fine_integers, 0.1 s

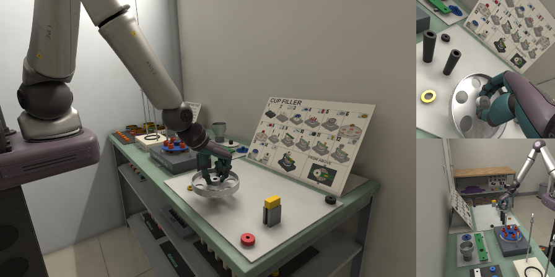R 391 -284 77, -1 0 -100, 99 -17 -1, 22, tips 15 26 124, 24 62 125, 6 65 125, -10 41 60, -21 40 54. Base. Camera -37 -737 382, 64 71 -28, 73 -68 -5
39094,-28410,7699,-23974,-20186,30,2250,1527,2629,12423,2417,6242,12482,612,6514,12549,-986,4057,5964,-2135,3990,5445,0,0,0

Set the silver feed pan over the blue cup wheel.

40135,-25395,13722,-24094,-20129,113,733,1627,4235,12008,2226,5536,12280,603,5568,12146,-991,4112,5789,-2138,4098,5245,3,5,1
